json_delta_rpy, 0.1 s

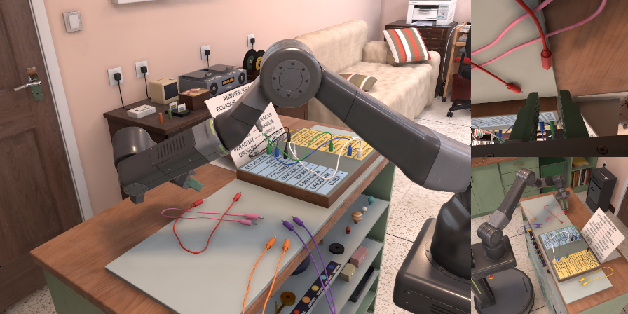R 666 175 78, -4 -71 -70, 100 -5 0, 22. Base. Camera 38 799 562, 56 -71 -43, -80 -60 -4

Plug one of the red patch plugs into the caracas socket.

{"arm": {"position": {"x": 0.3, "y": 0.0, "z": -3.0}}}
